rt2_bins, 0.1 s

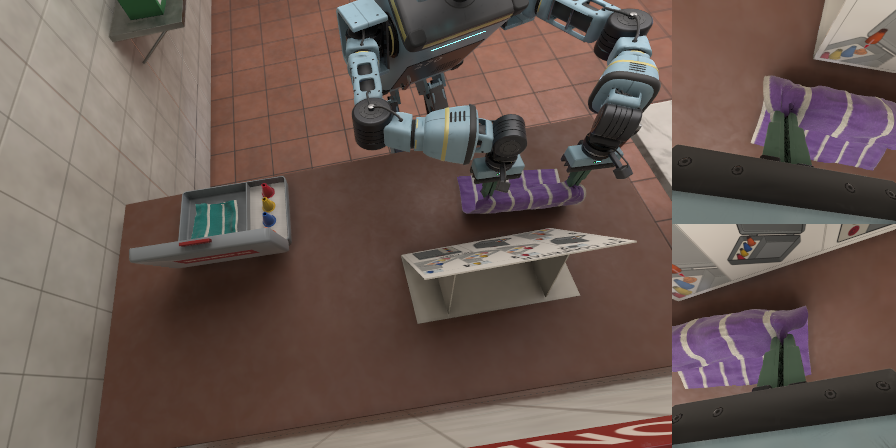R 587 -108 928, 10 -2 -99, -26 -97 0, 2. L 649 110 927, 10 -3 -99, -27 -96 0, 3. Base. Camera 949 -573 1816, -44 5 -90, 34 93 -11

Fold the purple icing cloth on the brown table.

0 123 129 122 131 137 128 245 123 129 122 131 138 128 242 128 128 128
